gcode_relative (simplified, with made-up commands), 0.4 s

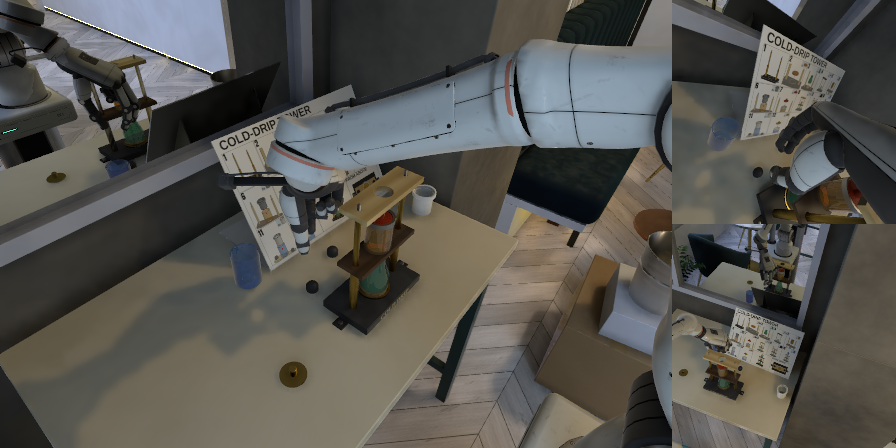R 658 -40 156, -2 -1 -100, 67 -74 -1, 34, tips 21 39 177, 33 94 178, 9 94 178, -14 57 94, -30 55 85. Base. Camera 221 393 689, 49 -60 -64, -76 -65 2

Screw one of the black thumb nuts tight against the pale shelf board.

G91 G1 X-0.2 Y0.2 Z-53.0 A-0.3 B0.2 C-1.8 S34.2
